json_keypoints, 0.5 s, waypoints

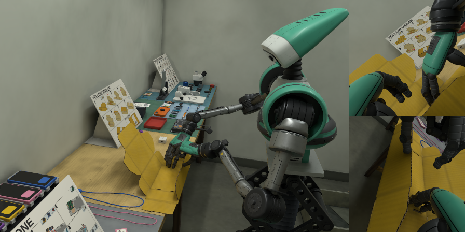R 447 -134 814, 12 -2 -99, 30 95 1, 96, tips 16 -12 122, 21 106 124, 3 111 125, -13 107 122, -28 105 102. L 417 -21 884, 46 -21 -86, -78 36 -50, 47, tips 15 -20 124, 24 -82 126, 6 -82 125, -10 -40 66, -22 -39 60. Base. Camera 204 1251 1540, 18 -92 -33, -97 -22 6
{"right": {"points": [432.8, -131.4, 933.2, 429.4, -189.5, 813.3, 464.5, -79.0, 814.8], "thumb": [15.7, -12.1, 122.4], "index": [21.3, 106.1, 124.0], "middle": [3.0, 111.1, 124.6], "ring": [-12.5, 106.6, 122.0], "little": [-27.9, 104.6, 102.1]}, "left": {"points": [361.9, 3.4, 987.4, 390.7, -9.1, 866.8, 443.4, -33.6, 900.7], "thumb": [14.6, -19.8, 123.8], "index": [23.9, -82.1, 125.5], "middle": [6.0, -81.9, 125.5], "ring": [-9.8, -40.1, 65.9], "little": [-21.6, -38.6, 60.0]}, "base": [0.0, 0.0, 0.000]}

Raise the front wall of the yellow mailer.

{"right": {"points": [432.7, -132.9, 917.1, 428.2, -189.4, 797.7, 460.7, -83.5, 797.7], "thumb": [16.0, -8.3, 123.1], "index": [21.1, 105.7, 124.8], "middle": [6.7, 104.2, 126.5], "little": [-28.4, 104.5, 102.4]}, "left": {"points": [307.5, 35.1, 1010.7, 332.5, 24.5, 887.9, 391.0, -4.2, 925.2], "thumb": [15.0, -11.6, 124.4], "index": [24.0, -82.7, 125.6], "middle": [6.1, -82.3, 125.4], "ring": [-9.8, -40.2, 65.8], "little": [-21.3, -39.0, 60.7]}, "base": [-0.2, 0.3, 0.000]}
